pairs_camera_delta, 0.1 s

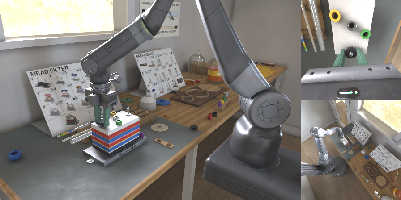R -174 79 846, -2 94 35, 84 21 -50, 31. Base. Camera 522, 3 -93 -36

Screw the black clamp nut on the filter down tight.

position x=-1 y=+0 z=+0 rotation rx=-0.3 ry=+26.9 rz=+10.0 grip=-13 | base forward=+0 left=+0 turn_left=+0.0
